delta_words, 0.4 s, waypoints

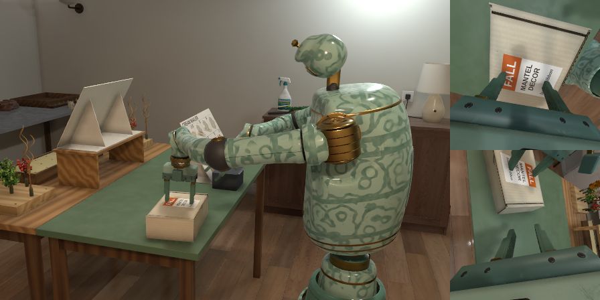R -39 512 1596, -68 67 -28, -72 -68 12, 40. L -147 553 1436, -4 100 0, 98 4 -18, 76. Base. Camera 646, 0 25 97, 100 -2 0

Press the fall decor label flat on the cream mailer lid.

R left 19 up 11 away 69 tipnear 3 ccw 1 tipright 13 L left 1 up 1 near 1 tipaway 0 B500500499
